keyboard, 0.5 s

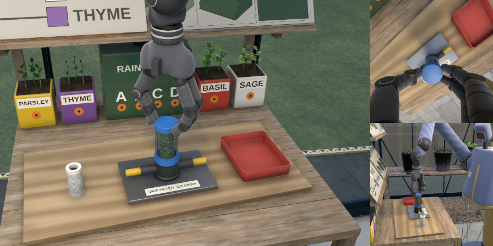R -25 482 772, 0 100 0, 90 0 -44, 40, tips 0 -32 176, 15 31 177, -15 32 178. Camera 648, 1 54 84, 100 -3 0

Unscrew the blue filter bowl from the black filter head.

> r1 s2 q55 x14
